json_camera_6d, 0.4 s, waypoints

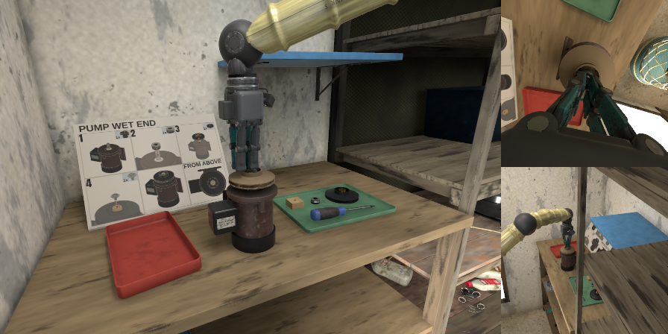R -12 -12 586, 2 95 30, 43 26 -87, 9. Camera 365, -3 -95 -30
{"arm": {"position": [-0.012, -0.012, 0.586], "rotation": [0.904, -0.147, 0.402, 0.428, 0.261, -0.865], "gripper": 0.009}}

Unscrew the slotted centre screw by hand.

{"arm": {"position": [-0.005, -0.010, 0.580], "rotation": [0.526, -0.266, 0.808, 0.850, 0.141, -0.507], "gripper": 0.000}}
